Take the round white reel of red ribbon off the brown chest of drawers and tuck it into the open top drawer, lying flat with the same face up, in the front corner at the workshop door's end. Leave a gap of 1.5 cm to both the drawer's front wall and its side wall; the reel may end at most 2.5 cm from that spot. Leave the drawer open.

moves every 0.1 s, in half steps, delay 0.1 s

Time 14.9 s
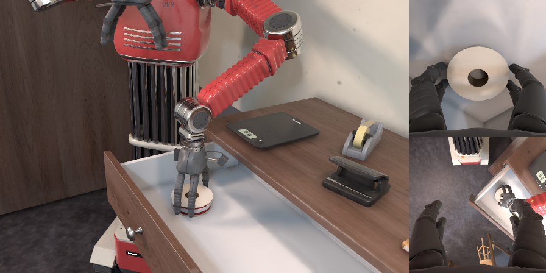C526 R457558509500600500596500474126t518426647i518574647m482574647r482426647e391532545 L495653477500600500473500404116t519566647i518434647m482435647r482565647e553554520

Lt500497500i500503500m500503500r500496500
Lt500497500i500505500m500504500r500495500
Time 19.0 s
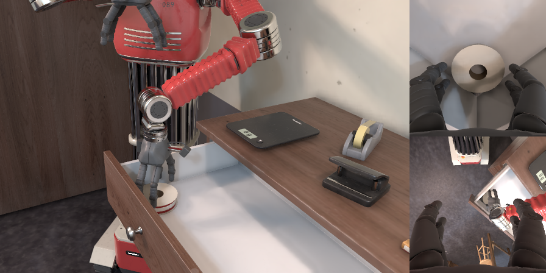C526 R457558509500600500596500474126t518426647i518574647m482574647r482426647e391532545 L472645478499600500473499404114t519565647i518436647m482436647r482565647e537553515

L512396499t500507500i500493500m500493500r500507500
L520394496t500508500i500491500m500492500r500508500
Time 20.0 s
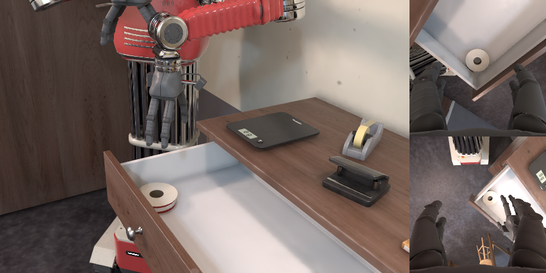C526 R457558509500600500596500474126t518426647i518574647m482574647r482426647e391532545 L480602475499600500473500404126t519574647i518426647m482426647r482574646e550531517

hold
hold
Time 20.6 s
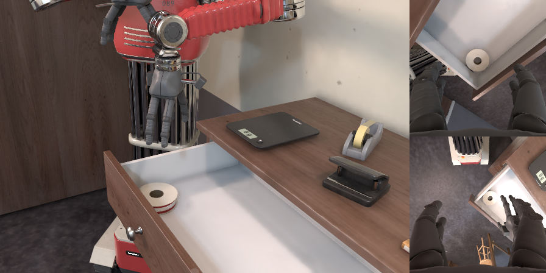C526 R457558509500600500596500474126t518426647i518574647m482574647r482426647e391532545 L480602476499600500473500404126t519574647i518426647m482426647r482574646e550530517

hold
hold
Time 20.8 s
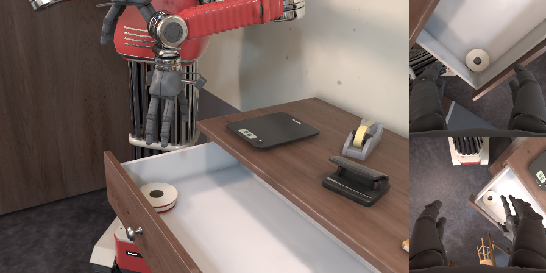C526 R457558509500600500596500474126t518426647i518574647m482574647r482426647e391532545 L480602476499600500473500404126t519574647i518426647m482426647r482574646e550530517

done
